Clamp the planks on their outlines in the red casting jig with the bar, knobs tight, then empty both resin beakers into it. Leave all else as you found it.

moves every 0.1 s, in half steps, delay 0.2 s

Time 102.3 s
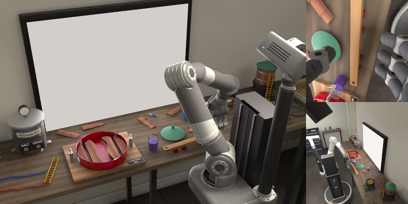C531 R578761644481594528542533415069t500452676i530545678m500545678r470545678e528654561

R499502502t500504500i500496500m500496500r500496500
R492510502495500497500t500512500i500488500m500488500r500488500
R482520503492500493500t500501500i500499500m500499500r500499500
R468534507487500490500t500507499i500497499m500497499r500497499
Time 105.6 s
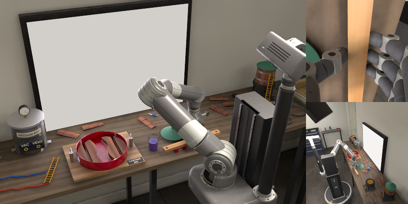C531 R557792648502600498545497411024t500476675i530523678m500524678r470524678e502681578

R494432499499500502500
R488420497501500503500
R480410495501502505500
R467406493502502508500
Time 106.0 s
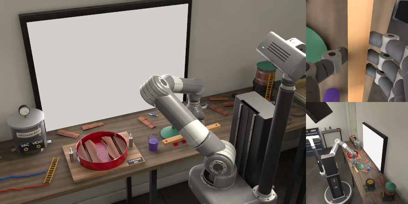C531 R555778648501600498545498411024t500476675i530523678m500524678r470524678e505674571

R458410489504500509500
R448416486505500512500
R436430484505502515500
R425450482506502517500
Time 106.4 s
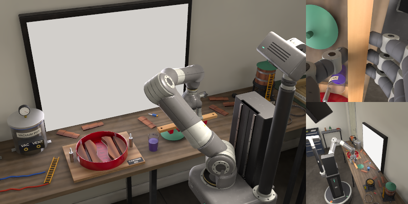C531 R546758646494600502544505410024t500476675i530523678m500524678r470524678e510665557

R414474478507502520500
R407490474509502521500e495500437
R400496472511502520500e487508435
R398500473510502519500e482518436
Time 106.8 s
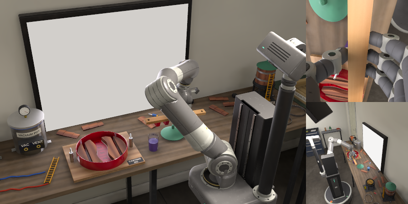C531 R527751641480598508541516410024t500476675i530523678m500524678r470524678e509664544

R397502475507502516500e479524444
R398500476504502514500
R397500475501502510500
R397502475499500506500
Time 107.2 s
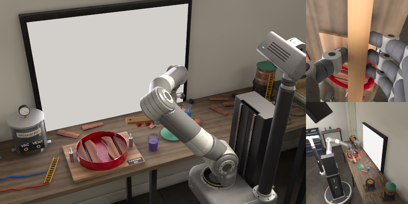C531 R501750635468594515536526411024t500476675i530523678m500524678r470524678e504669530

R397502475499500506500
R398504476499502506500
R405506477
R417508480500500504500
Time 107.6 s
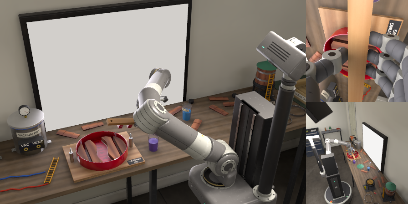C531 R479751630466593514535527410024t500476675i530523678m500524678r470524678e498678522

R437508485500500504500
R459504490
R480502495501500503500
hold
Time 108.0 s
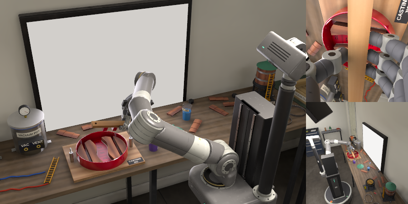C531 R467753627464592514534527410024t500476675i530523678m500524678r470524678e495684518

hold
hold
R488504500498500496500
R472510500496500491500
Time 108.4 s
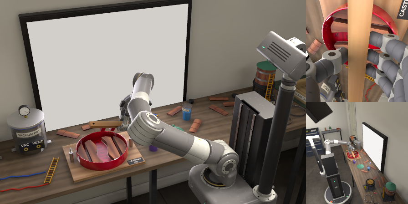C531 R466753627463592514534528410024t500476675i530523678m500524678r470524678e495684518

R456516500493502484500
R443520499490502478500
R429526498489500475500
R422530499488500472500
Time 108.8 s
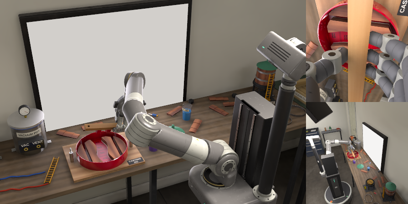C531 R455757626477597508536517408024t500476675i530523678m500524678r470524678e490689522

R425532498487500474500
R432532498488500477500
R445534498492500482500
R460536498494500487500
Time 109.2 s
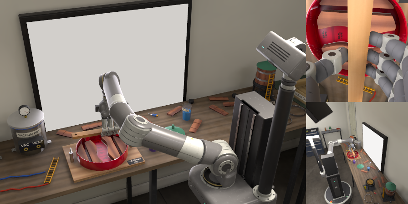C531 R441763626495600500538502407024t500476675i530523678m500524678r470524678e484698535

R478534499
R492528502498500499500
R498522499
R500516500
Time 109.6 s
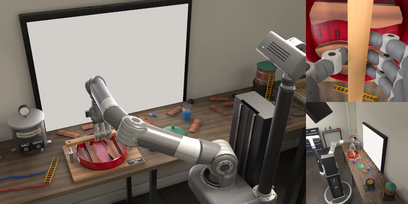C531 R436772626502600497538496407024t500476675i530523678m500523678r470524678e481704540

hold
R500502500
hold
hold
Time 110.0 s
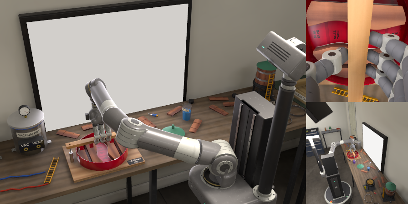C531 R436773626501600497538497407024t500476675i530523678m500523678r470524678e480705540

R502500501
R502502501
R503506499
R503508499
R502510501
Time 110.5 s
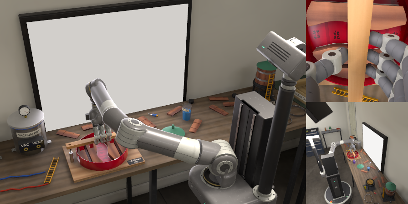C531 R436774626501600497538497407024t500476675i530523678m500523678r470524678e480706540

R502514501
R500518500t500518494r500488496
R500520500
R500520500
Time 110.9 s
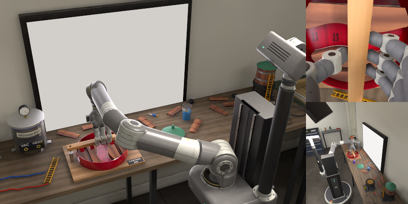C531 R436777626501600497538497407024t500476675i530523678m500523678r470524678e480707540

R500520500
R501514498
R501510498
R500504500
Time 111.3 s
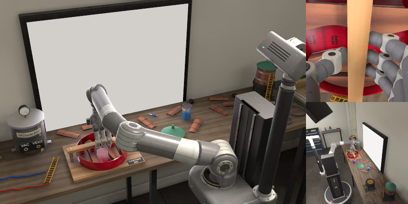C531 R436782626501600497538497407024t500476675i530523678m500523677r470523678e479710539

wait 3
Rt500509497i500495499m500495499r500494498
Rt500501500i500499500m500499500r500499500
Rt500498500i500501500m500501500r500502500
Rt500497500i500503500m500503500r500503500
Rt500497500i500504500m500504500r500504500
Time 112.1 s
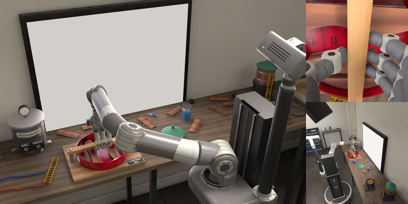C531 R436782626501600497538497407028t500473676i530524678m500525678r470525678e479710539

Rt500493500i500507500m500507500r500507500
Rt500493500
Ri500505500
Rm500502500
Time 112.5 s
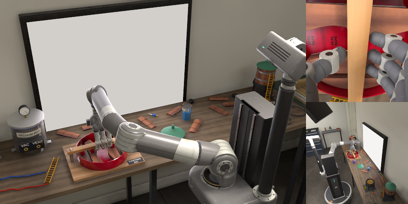C531 R436782626501600497538497407038t500469676i530530678m500530678r470531678e479710539

hold
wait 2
R500490500
R500476500
R500454500500498500500
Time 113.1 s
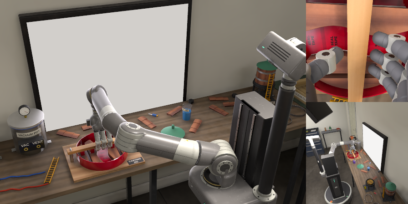C531 R436782626501600497538497407043t500466676i530532678m500532678r470532678e479710539

R500438500502498501500
R507428504503496502500
R516426512505492503500t500495500i500504500m500505500r500504500
R528436523506486506500t500487500i500513500m500513500r500513500e517464494
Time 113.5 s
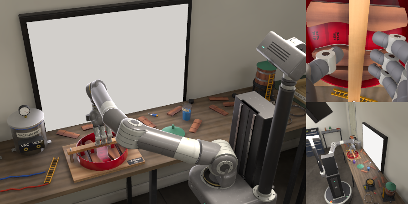C531 R437769626500600499540498408043t500466676i530532678m500532678r470532678e482702539

R539450532511480509500m500513500e517464491
R550466541515474511500e519464483
R556478546517470510500e519464488
R559490550520470509500e519468488
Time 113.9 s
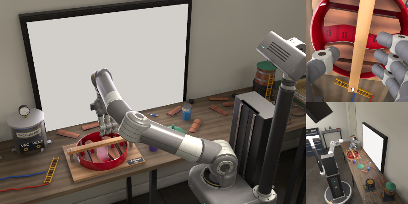C531 R443758632495600505550507414064t500456676i530543678m500543678r470543678e486694537

R558496547520470509500e519470488
R559498546520470509500e518470492
R560498548521470508500
R560500548522472506500
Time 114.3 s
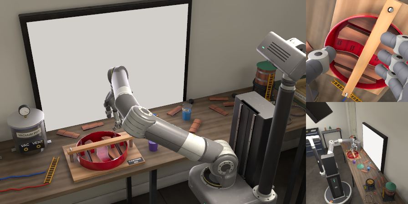C531 R457756644483597518570524433069t500453676i530545678m500545678r470545678e490687535

R558500547524472507500
R558500547523472504500
R560500551522472499500
R559500553520472493500
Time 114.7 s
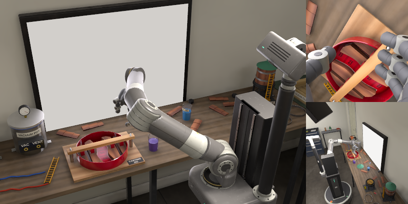C531 R469756654474593527580536452069t500453676i530545678m500545678r470545678e495679538

R561500554519472488500
R563498555516472484500
R563500555515472481500
R563500555515472481500
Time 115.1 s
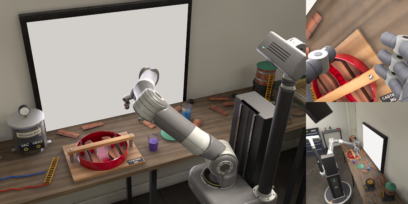C531 R482756666473590535590536476069t500453676i530545678m500545678r470545678e500673546

R563500555514472480500
R563502555512472479500e515494550
R561504554511472481500e516496548
R559506550512474484500e517496547
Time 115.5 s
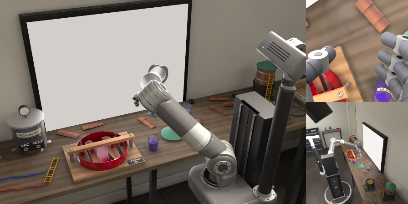C531 R496756678478590539597523500069t500453676i530545678m500545678r470545678e504670557

R554506547512476484500e517496542
R539506536508482486500
R526504522507482488500
R513502510510454478500
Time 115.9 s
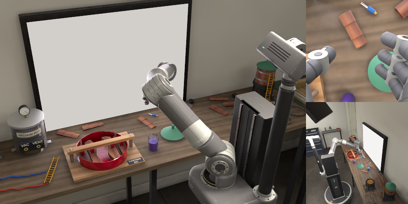C531 R509758690483589542597509522069t500453676i530545678m500545678r470545678e508669566

R505500503514424464500
R502500501518412457500
R498500499518410457500
R499498497518408457500
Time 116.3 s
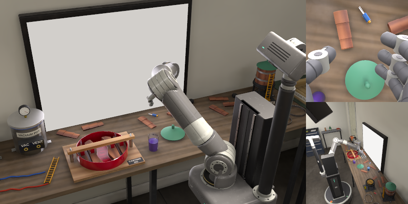C531 R511758691483589542574483565069t500453676i530545678m500545678r470545678e515664569

R500498500519408455500
R500500500518410457500
R500500500518410457500
R502500501518408457500e532484509
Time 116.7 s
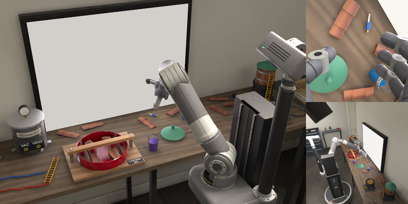C531 R511758691483589543515459590069t500453676i530545678m500545678r470545678e526658571

R501500498516408456500
R499500497517408454500
R500498500519410455500
R500498500518410457500
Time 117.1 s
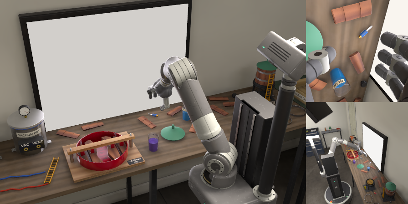C531 R511758691483589542441456568069t500453676i530545678m500545678r470545678e533654573

R500500500516410456500
R500500500516408456500
R500500500518408457500
R502498501518410457500
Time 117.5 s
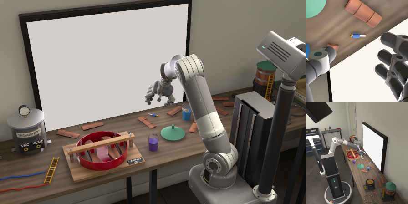C531 R511758691483589542401483496069t500453676i530545678m500545678r470545678e540652575

R500500500518410457500
R498500499518410457500
R501500498516416461500
R500500500510448475500
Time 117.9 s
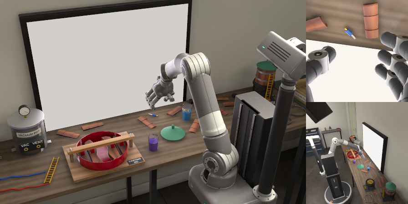C531 R511758691483589543428518433069t500453676i530545678m500545678r470545678e546651577

R500500500503482490500
hold
hold
R502500501 B499500501
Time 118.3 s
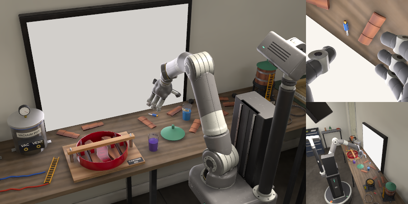C531 R511758691483589542448529419069t500453676i530545678m500545678r470545678e547651578

B496500507
B489500520
B481499537
R500500500 B473498554
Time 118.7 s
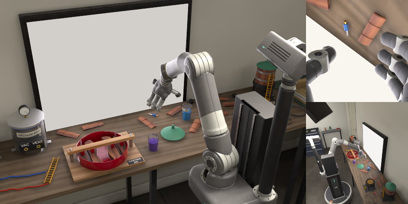C531 R511758691483589542449529419069t500453676i530545678m500545678r470545678e549651578

B467498566
R498500499 B462497573
B460496580
R499500497 B458496581
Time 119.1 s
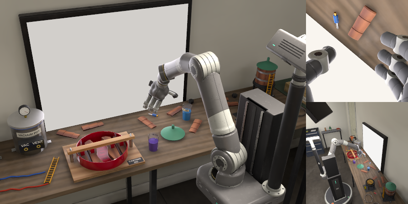C531 R502758684477589539461529413069t500453676i530545678m500545678r470545678e557651578

B458496578
B461496573
B465496566
R498500499 B470497555
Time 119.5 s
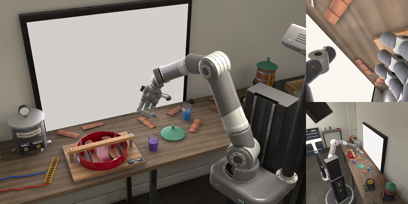C531 R488758668468589532484529406069t500453676i530545678m500545678r470545678e567651578

B476497541
R501500503 B483498527
B492498511
R501500503 B496498496
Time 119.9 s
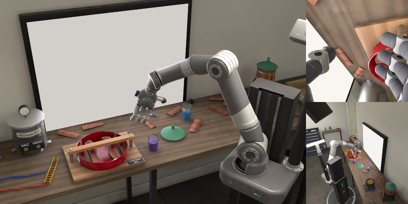C531 R482758659464589528497529404069t500453676i530545678m500545678r470545678e572651580

B492498483
B483499468
R504498505 B475499453
R504498505499500502500 B469500441
